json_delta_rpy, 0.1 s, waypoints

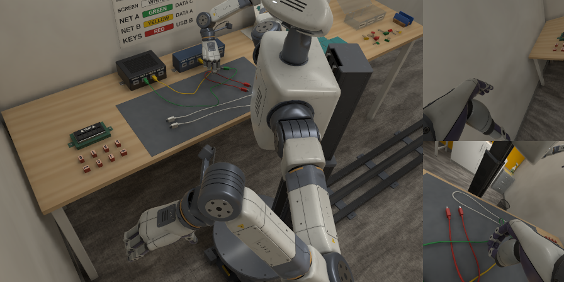R 221 -518 80, 0 0 -100, -20 98 0, 0, tips 16 44 121, 23 55 124, 6 54 123, -10 40 63, -21 39 57. L 396 483 429, 0 0 -100, -100 0 0, 96, tips 15 12 123, 21 -106 124, 4 -106 125, -13 -107 122, -28 -104 102. Base. Camera 344 806 1097, -7 -66 -75, -100 5 4

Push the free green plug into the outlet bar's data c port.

{"right": {"position": {"x": -64.6, "y": -61.7, "z": -9.0}, "rotation": {"roll": 0.1, "pitch": 0.0, "yaw": -15.6}, "grip": 0.11, "thumb": {"thumb_x": -1.1, "thumb_y": -9.2, "thumb_z": 2.9}, "index": {"index_x": 0.7, "index_y": 4.6, "index_z": 1.3}, "middle": {"middle_x": 0.1, "middle_y": 4.9, "middle_z": 2.4}, "ring": {"ring_x": 0.0, "ring_y": 0.1, "ring_z": 2.5}, "little": {"little_x": -0.3, "little_y": 0.0, "little_z": 2.6}}, "left": {"position": {"x": 0.2, "y": -0.1, "z": 0.1}, "rotation": {"roll": 0.0, "pitch": 0.1, "yaw": 0.0}}, "base": {"forward": -0.2, "left": -0.1, "turn_left": 0.0}}
